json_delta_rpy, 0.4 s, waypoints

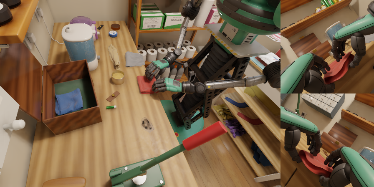R 364 -26 22, 55 31 -78, 72 29 63, 33, tips 15 22 124, 21 69 125, 4 70 125, -13 69 122, -27 76 110. L 360 47 20, 56 -30 -78, -73 28 -63, 33, tips 15 -22 124, 21 -71 125, 4 -69 125, -13 -69 122, -27 -71 109. Base. Camera 649 510 614, -24 -58 -78, -96 27 10

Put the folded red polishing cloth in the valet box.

{"right": {"position": {"x": -5.7, "y": -2.3, "z": 1.9}, "rotation": {"roll": -1.2, "pitch": 2.6, "yaw": 0.0}, "grip": 0.18, "thumb": {"thumb_x": 0.0, "thumb_y": 7.6, "thumb_z": 0.0}, "index": {"index_x": 0.0, "index_y": -8.6, "index_z": 0.0}, "middle": {"middle_x": 0.0, "middle_y": -7.8, "middle_z": 0.0}, "ring": {"ring_x": 0.0, "ring_y": -8.8, "ring_z": 0.0}, "little": {"little_x": -0.8, "little_y": -11.1, "little_z": 0.1}}, "left": {"position": {"x": -5.8, "y": 1.7, "z": 2.6}, "rotation": {"roll": 1.0, "pitch": 2.8, "yaw": 0.0}, "grip": 0.19, "thumb": {"thumb_x": 0.0, "thumb_y": -6.9, "thumb_z": 0.0}, "index": {"index_x": 0.0, "index_y": 8.1, "index_z": 0.0}, "middle": {"middle_x": 0.0, "middle_y": 8.1, "middle_z": 0.0}, "ring": {"ring_x": 0.0, "ring_y": 9.1, "ring_z": 0.0}, "little": {"little_x": -0.1, "little_y": 8.2, "little_z": 0.0}}, "base": {"forward": 0.1, "left": 0.0, "turn_left": 0.0}}
